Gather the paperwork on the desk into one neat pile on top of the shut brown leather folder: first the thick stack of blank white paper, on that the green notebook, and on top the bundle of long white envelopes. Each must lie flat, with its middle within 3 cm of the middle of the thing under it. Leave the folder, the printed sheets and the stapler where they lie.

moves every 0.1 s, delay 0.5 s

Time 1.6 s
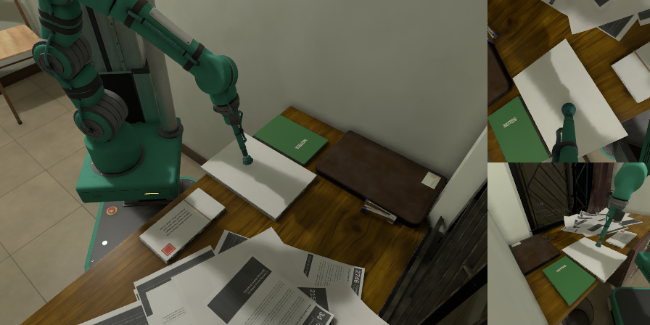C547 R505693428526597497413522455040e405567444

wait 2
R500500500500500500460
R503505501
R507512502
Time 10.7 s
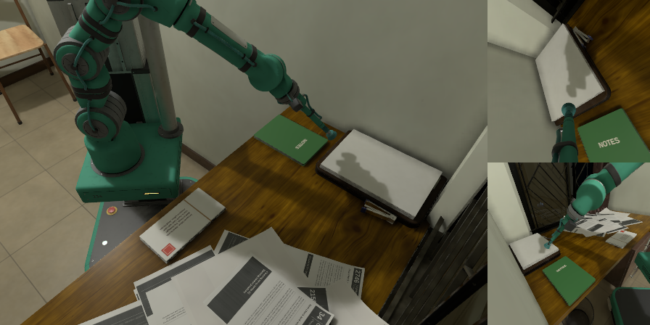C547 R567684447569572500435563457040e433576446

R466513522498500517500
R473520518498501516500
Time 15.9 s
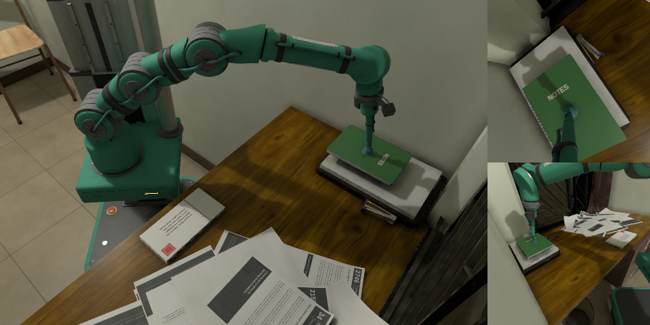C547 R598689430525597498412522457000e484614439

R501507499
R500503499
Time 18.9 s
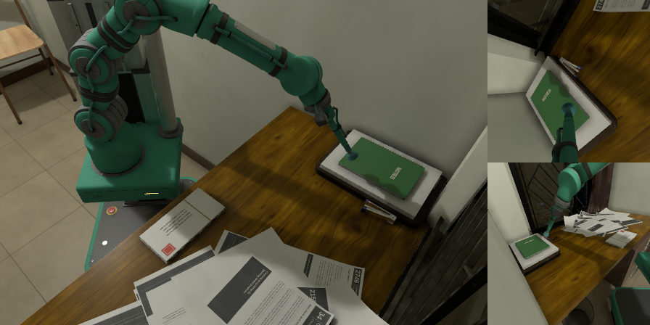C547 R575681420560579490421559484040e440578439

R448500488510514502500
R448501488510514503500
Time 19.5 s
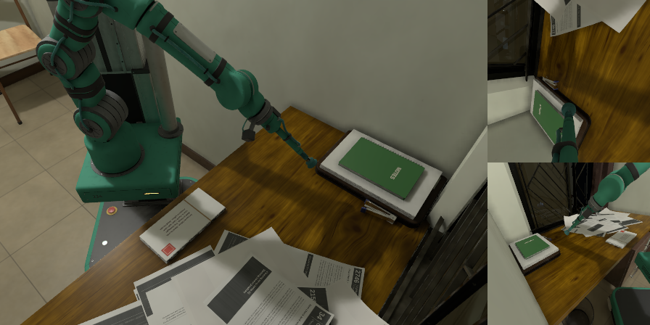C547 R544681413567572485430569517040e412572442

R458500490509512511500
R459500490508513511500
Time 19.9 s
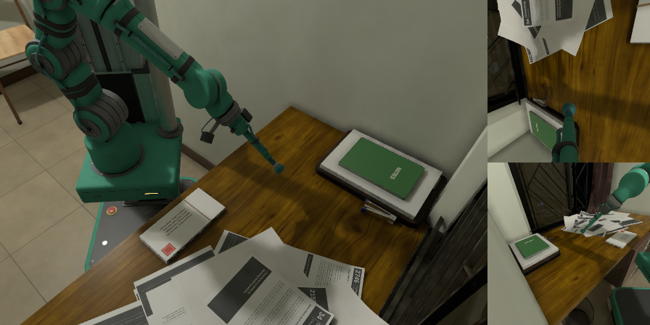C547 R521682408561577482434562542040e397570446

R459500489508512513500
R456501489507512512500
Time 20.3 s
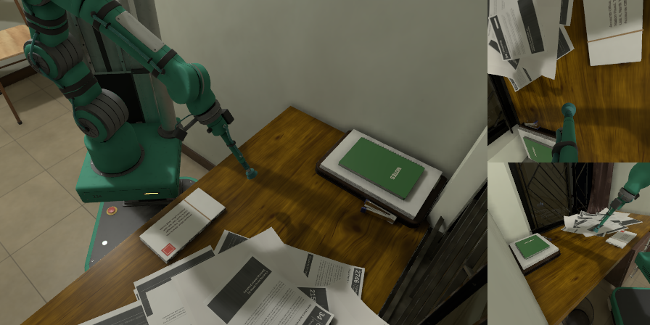C547 R503683404545587482436546562040e390569449

R454507487497512512500
R460513488495511513500
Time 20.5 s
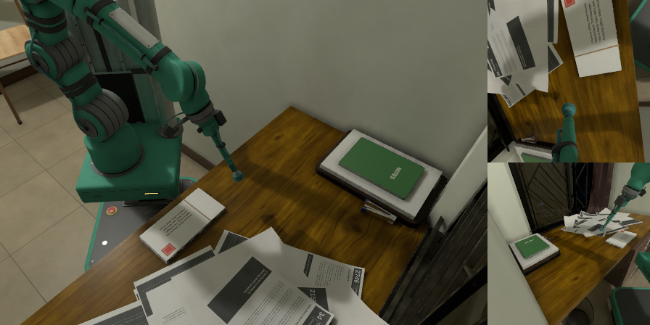C547 R494683401536592484438536570040e389569450

R467519488494510513500
R479520491495507511500
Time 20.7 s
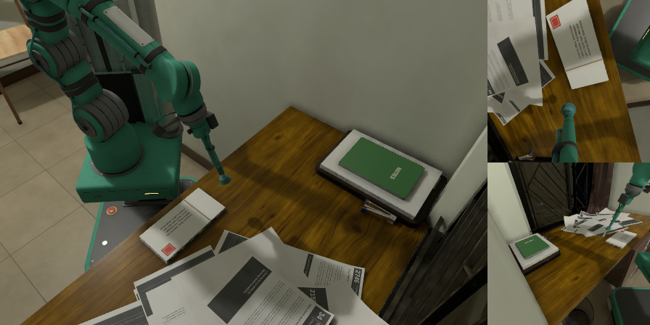C547 R484683399527595486443528577040e387569452

R491515494497504508500
R497509497498502504500
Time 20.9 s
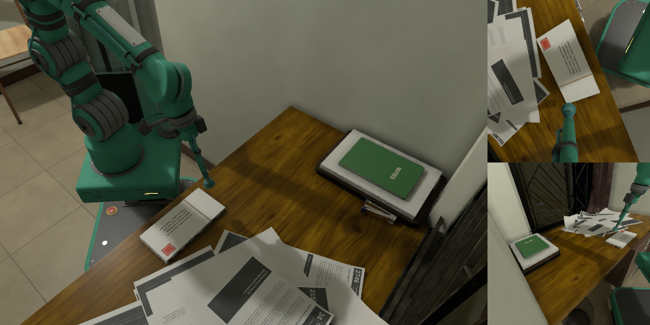C547 R476684397521597485447524581040e385569453

hold
hold
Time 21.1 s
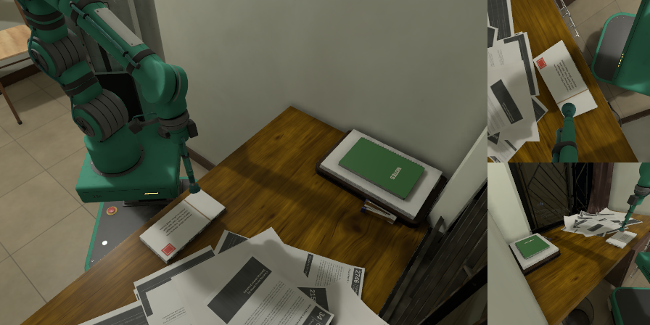C547 R467687394511597480452523585040e385569454

hold
hold
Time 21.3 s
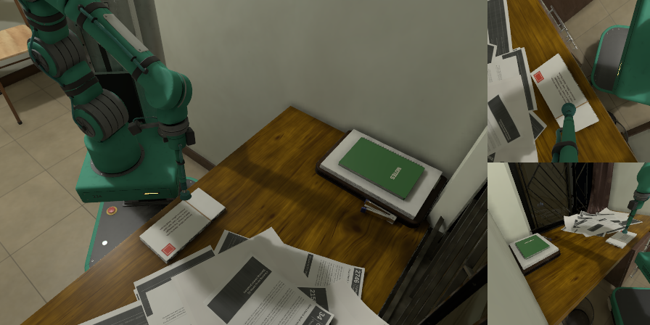C547 R462692392501597476456522587040e388569451

R499505496500500500460
R498512492
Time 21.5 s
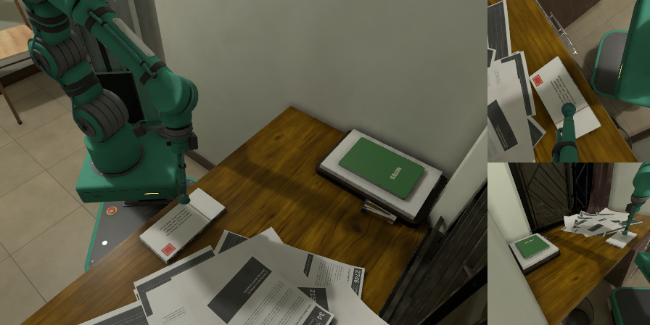C547 R461695392497597474456522587040e391569449

R498519488
R498523485
R498521487
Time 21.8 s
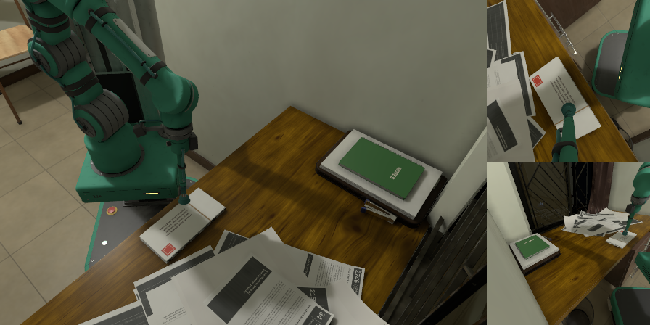C547 R461695392498597474456522587040e391569449

R498516490
R499512492
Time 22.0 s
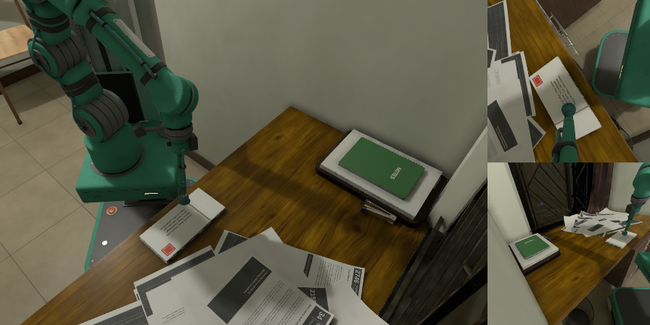C547 R461697391497597474456522587040e393569448

R499510494
R499507497
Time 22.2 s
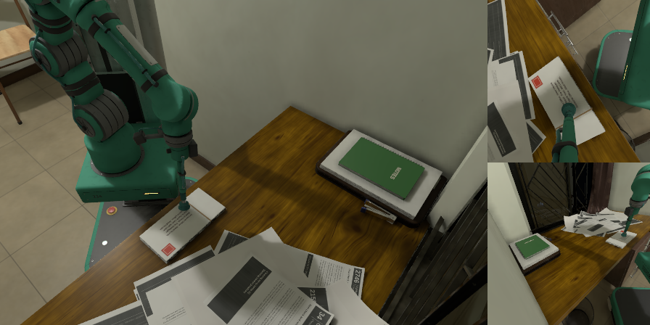C547 R460701388497597474456522587000e398569446

hold
R498501498
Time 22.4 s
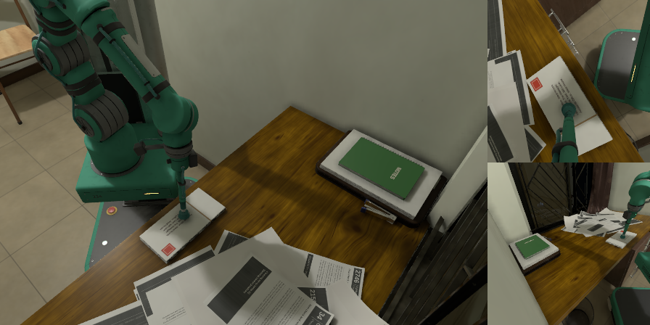C547 R460706385497597475456522587000e401570444

R498494499
R499483500
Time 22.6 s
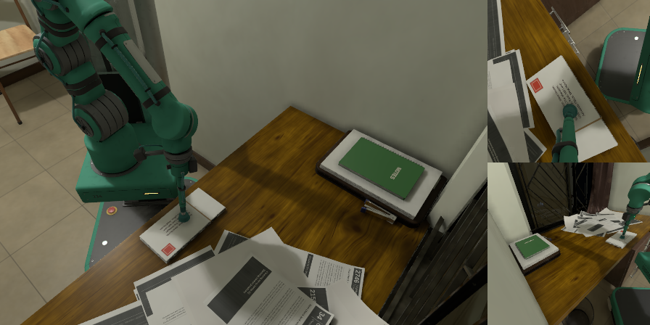C547 R460707384498597475456522587000e402570443

R501472501
R501463500
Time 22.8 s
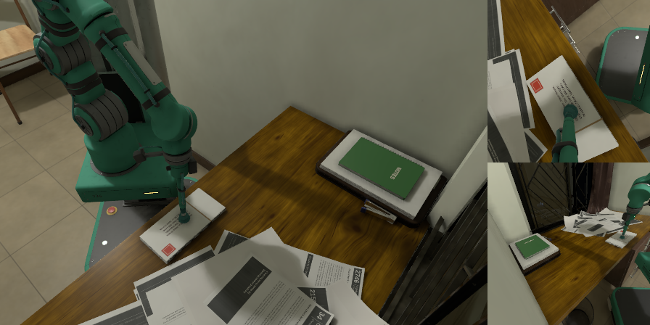C547 R460708383498597475457522587000e402570443

R500459499
R500467499
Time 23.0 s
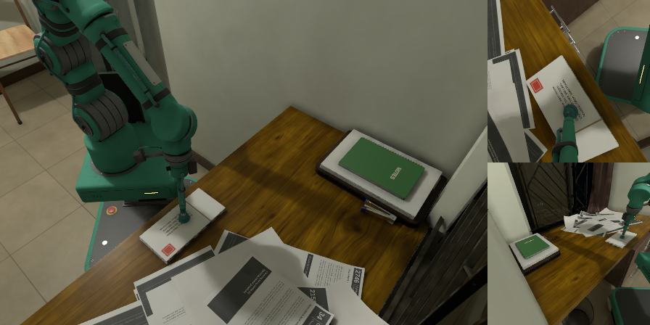C547 R460707383498597475456522587000e401570444

R500479499
R500489499
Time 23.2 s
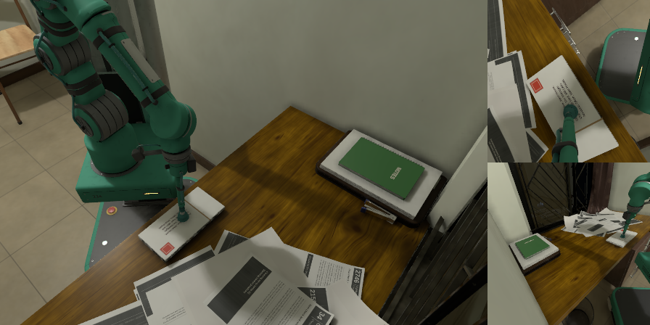C547 R460703383498597475456522587000e398569446

hold
hold
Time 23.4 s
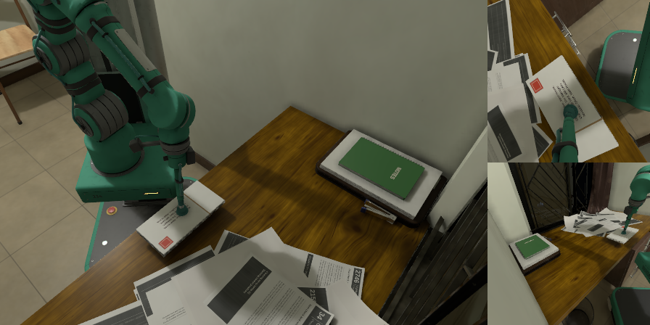C547 R460696384498597474456522587000e395569448

hold
hold
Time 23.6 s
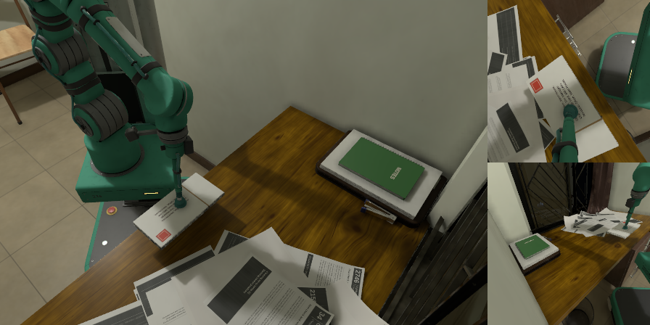C547 R460688384498597475456522587000e391568451

R506500501499499500500
R513499503499498500500
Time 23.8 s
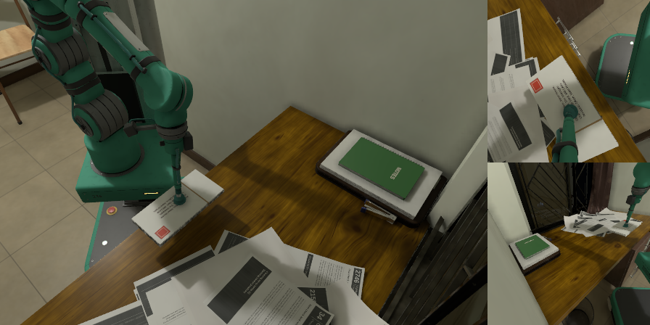C547 R460686384498597475456522587000e391568451

R524499506499496500500
R534499509499493500500
R543498511499490500500
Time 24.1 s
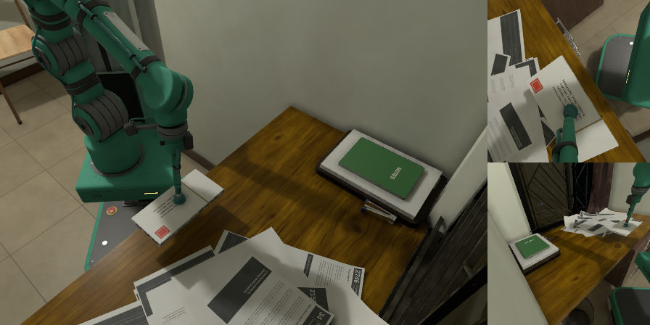C547 R460686384498597475456522587000e391568451

R549498512500487499500
R551498513500485499500
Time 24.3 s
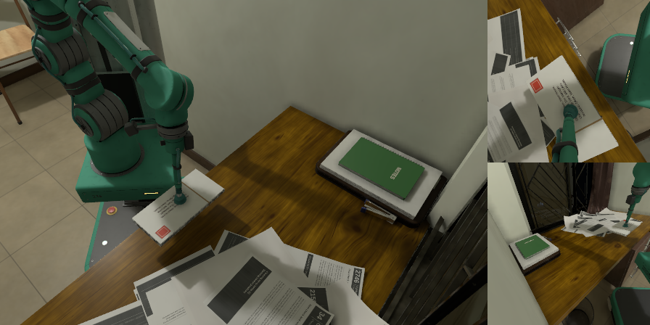C547 R462686384498597474455522587000e392568450

R550498514500484499500
R549498513500483498500
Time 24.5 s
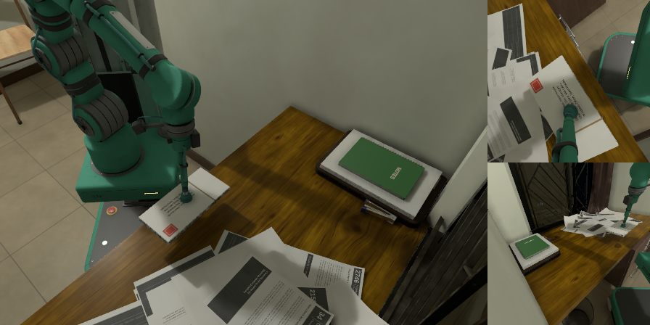C547 R468686386498597474452522585000e396568447

R548498512500482498500
R546498512500481499500
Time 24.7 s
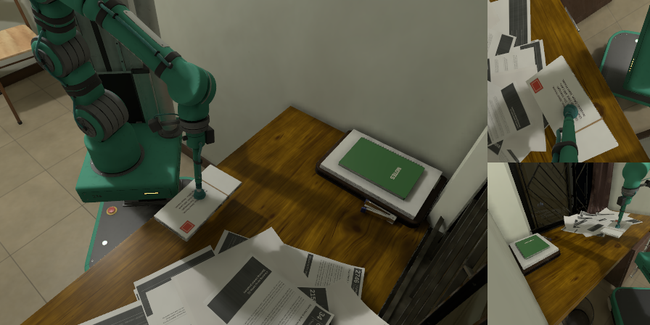C547 R475686388499596473447522582000e399568445

R545498512500481499500
R543498511499482498500
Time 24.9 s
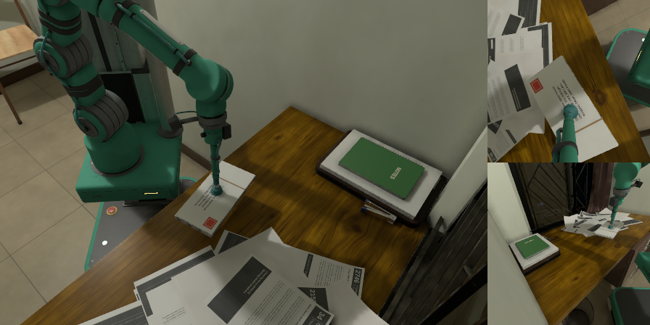C547 R490685392502597474436521574000e409568442

R542498511499482498500
R542498511500482498500
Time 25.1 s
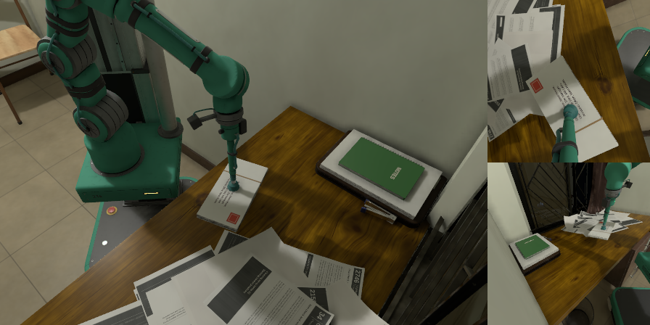C547 R500685396506597475427521565000e415569440

R542499511500482499500
R541499511500482499500
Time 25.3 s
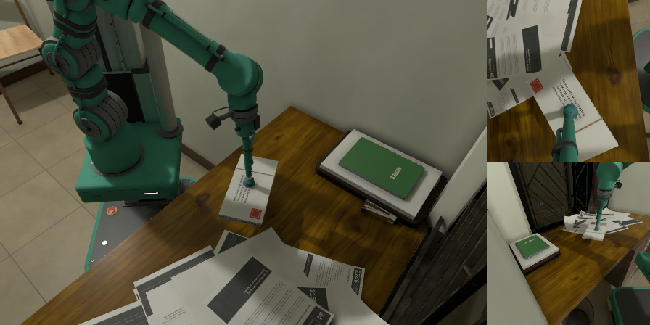C547 R508685398508597476420521556000e418569440

R542499511500482498500
R543499511500482498500
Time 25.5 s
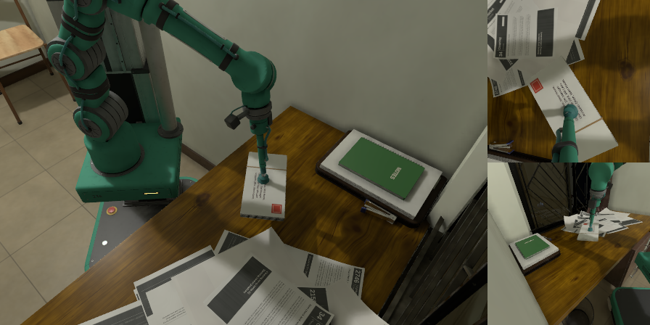C547 R520685401513597478411521541000e427571439

R544500511499482498500
R546499512499482498500
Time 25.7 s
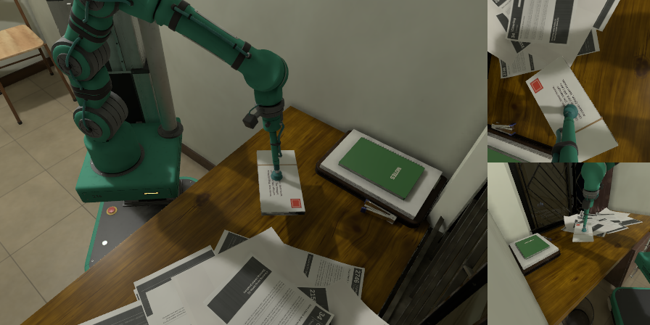C547 R527684404515597480408521532000e430572439

R547499513500482498500
R549500513500483498500
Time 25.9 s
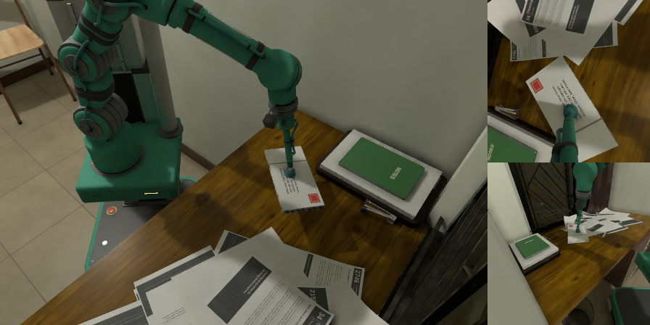C547 R537684406517597482404520518000e436574438

R549501513500484498500
R547500513500486498500
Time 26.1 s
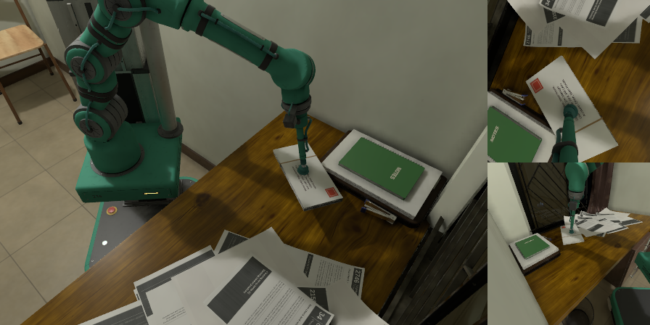C547 R549684410520597486402520501000e446579437

R544500512500488498500
R539500510500491498500
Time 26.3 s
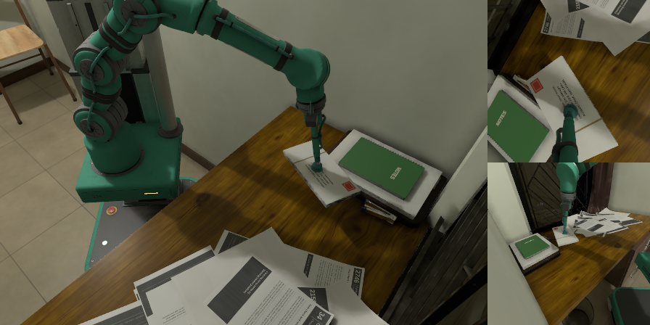C547 R557684412521597487403520491000e450581437

R534501508500493498500
R530501507500494498500
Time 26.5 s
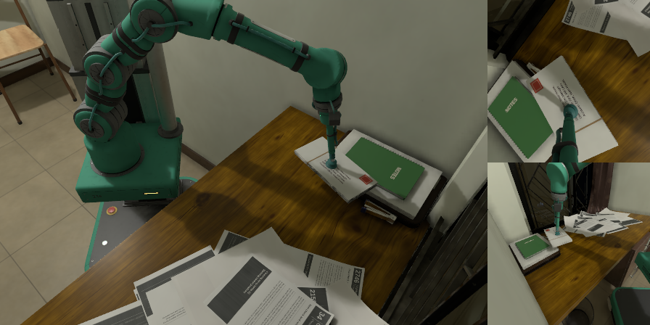C547 R570684416523597491405520475000e462589436

R528503507500496498500
R525505506
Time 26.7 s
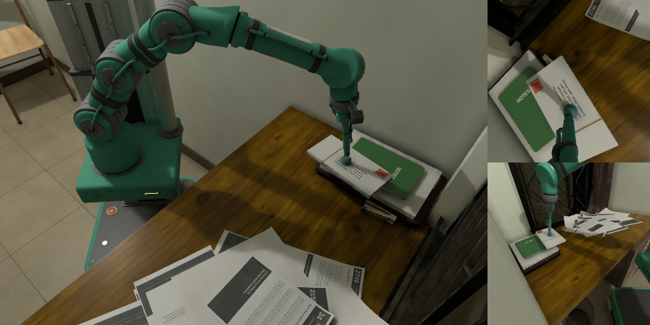C547 R581685419524597494408520465000e471597436

R522507505
R516509503
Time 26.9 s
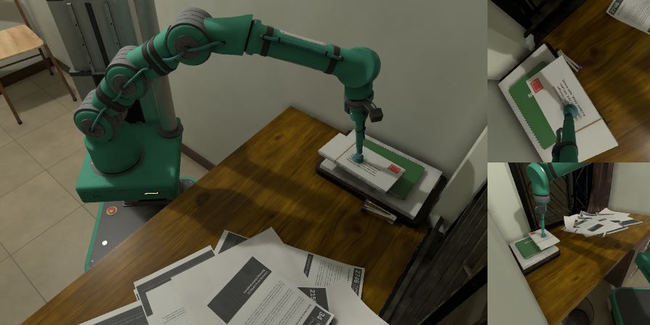C547 R589685422524597495411520460000e477604436

R510512502
R505511501
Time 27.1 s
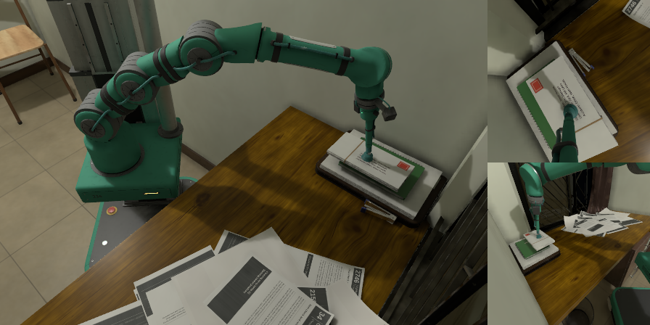C547 R595686423524597496413520456000e483611437

R502509500
R501505499501500498500
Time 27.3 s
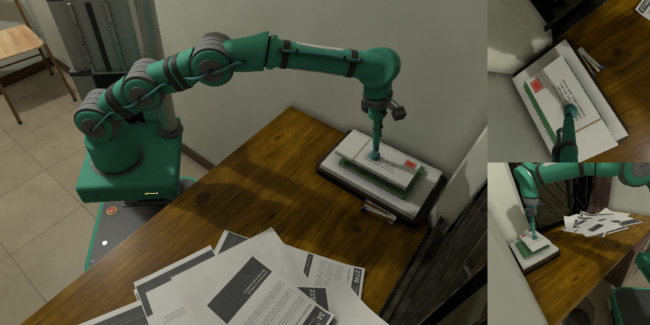C547 R600687425524597497413520455000e487619437

R501503499501500499530
hold
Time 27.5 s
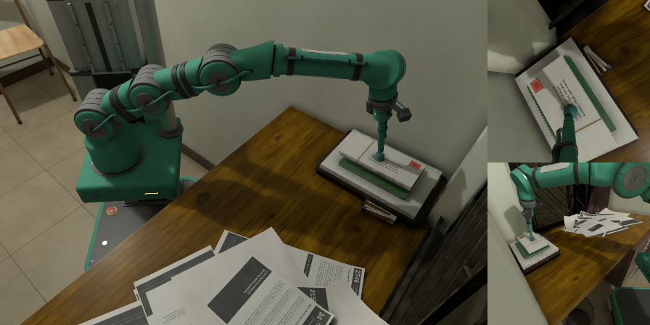C547 R603690426525597497413521455000e489623437

hold
hold
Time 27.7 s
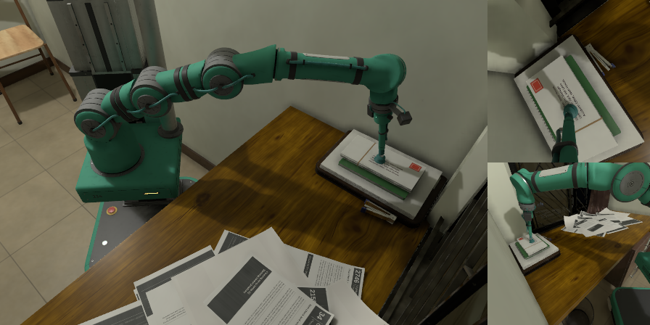C547 R604692426525597497413521455000e489623437

hold
hold
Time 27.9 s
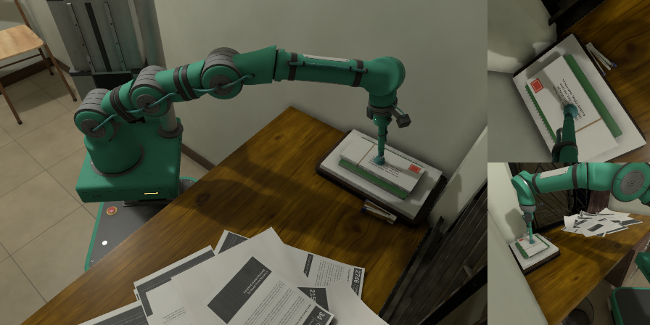C547 R604693426526597498413522456000e489623437

hold
hold
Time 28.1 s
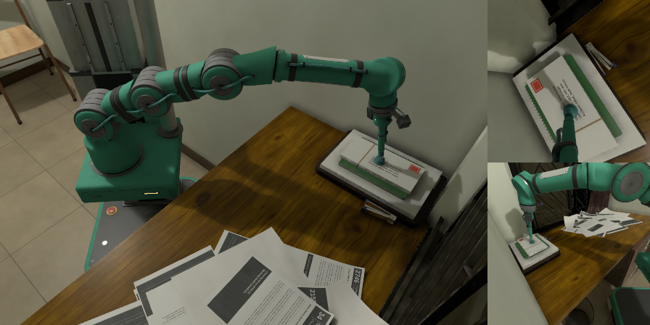C547 R604693426525597498413522456000e489623437

R497495500500500499500
R496489500500500498500
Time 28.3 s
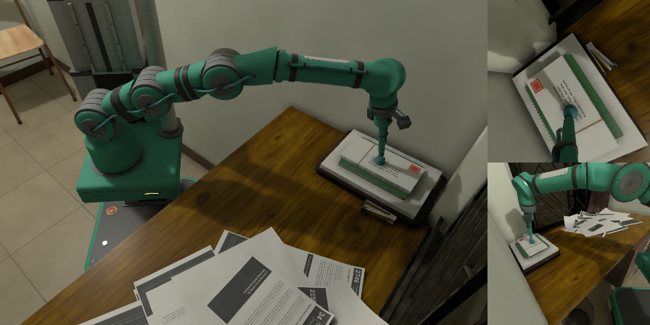C547 R605694426525597498413522456040e489623437

R493481500499500496500
R490475500499500494500
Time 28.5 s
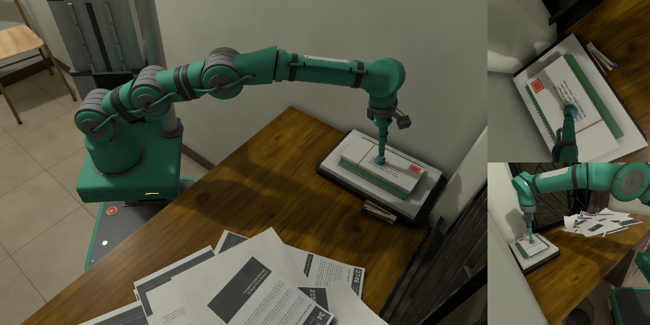C547 R605693426526597498413522455040e489623437

R488471501499500493500
R485478501500500494500
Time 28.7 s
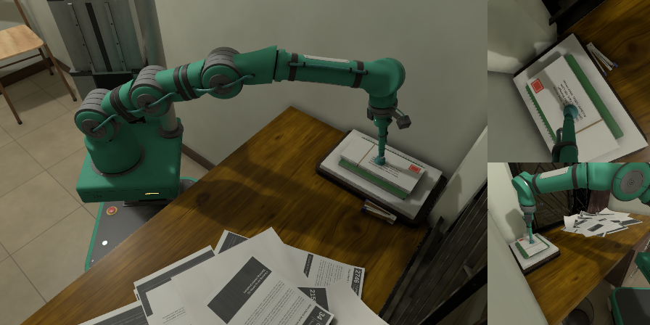C547 R605693426526597498413522455040e488621437

R483482502500500494500
R482482502499500493500
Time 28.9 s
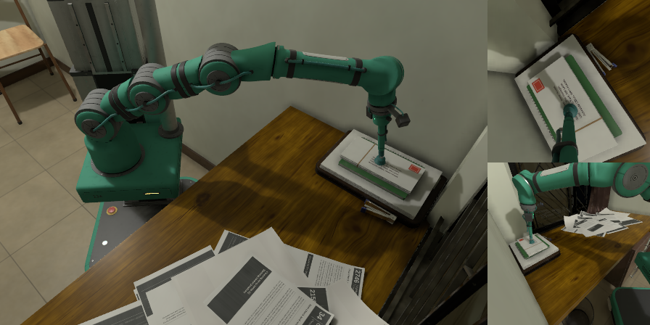C547 R604691426527596498414523455040e487619437

R482483502499500493500
R479484502499500493500
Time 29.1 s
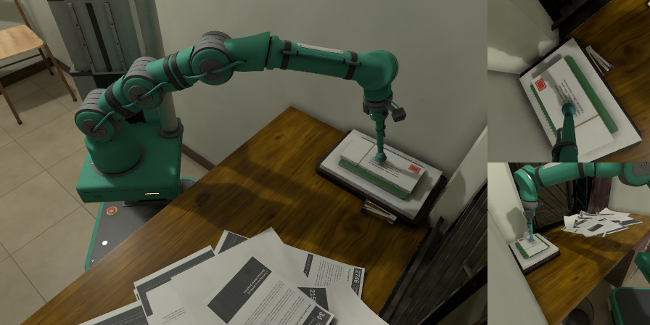C547 R601684426533594497415528455040e479606438

R476485502499500492500
R475485503499500491500
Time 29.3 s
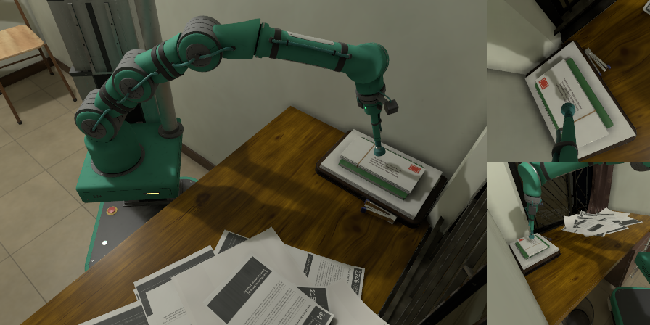C547 R598680426537593497417532455040e472598438

R473486502499500491500
R470486503499500491500
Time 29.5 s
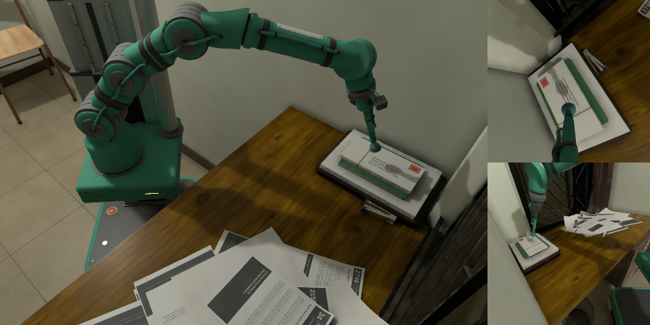C547 R595677427542591496418536455040e468594439

R468485503499500490500
R466485503499500491500
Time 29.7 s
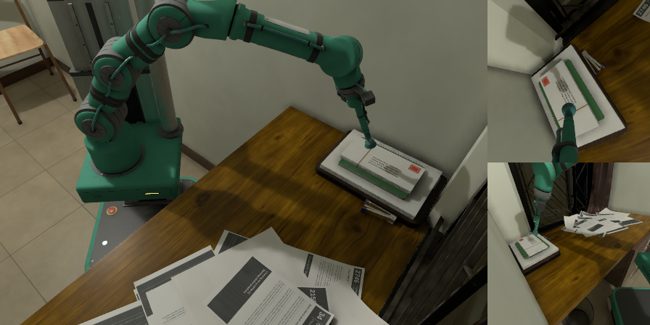C547 R589673427548587495421541455040e456585440

R465484503499500492500
R471487503500500494500
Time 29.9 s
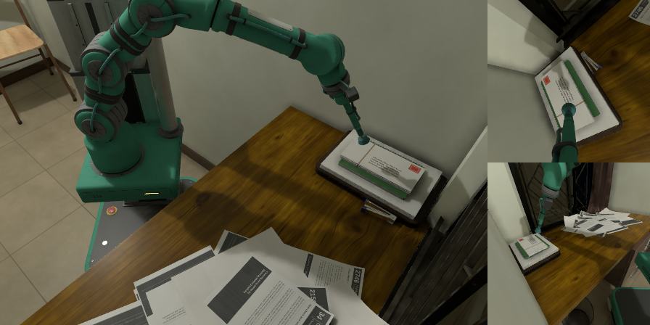C547 R584671428555583495424547454040e447579441

R481492502500500497500
R491496501500500499500
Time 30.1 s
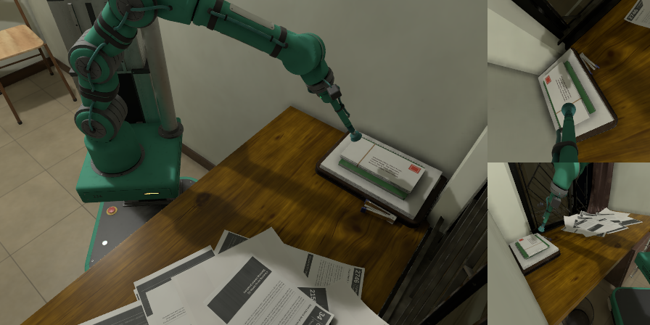C547 R577667429561579494428552454040e436575442

R496497500
hold
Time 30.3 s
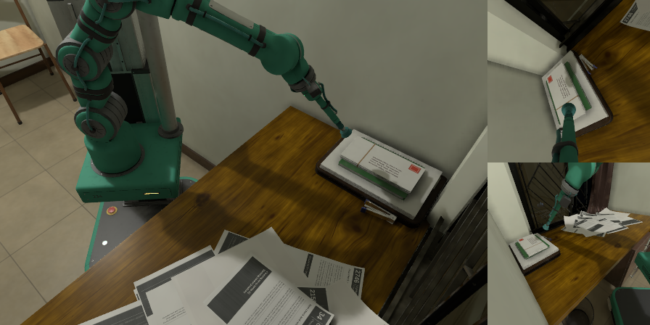C547 R571665429566575493431556454040e431573443

hold
hold
